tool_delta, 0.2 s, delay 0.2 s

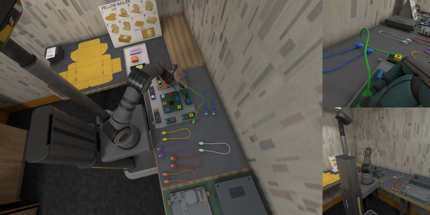R 49 858 488, 56 81 14, 28 -3 -96, 2, tips 17 28 104, 14 48 106, 5 38 52. Base. Camera 903, -11 91 39, 99 12 0

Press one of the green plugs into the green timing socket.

R497498506500499500498t498523490i505472486m500500500 B500500500
